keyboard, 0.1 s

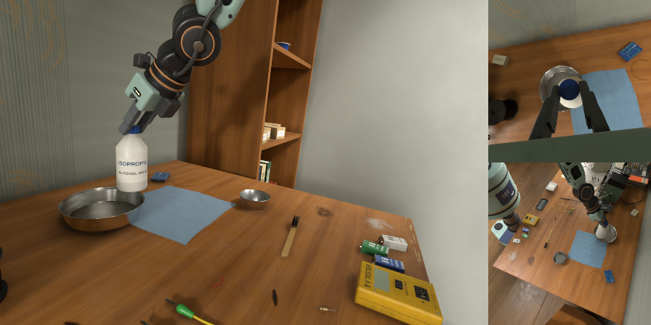R -218 93 511, -58 77 27, 42 0 91, 28. Camera 1020, 2 25 97, 100 -10 0

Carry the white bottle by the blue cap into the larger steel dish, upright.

> a9 f10 s6 x28
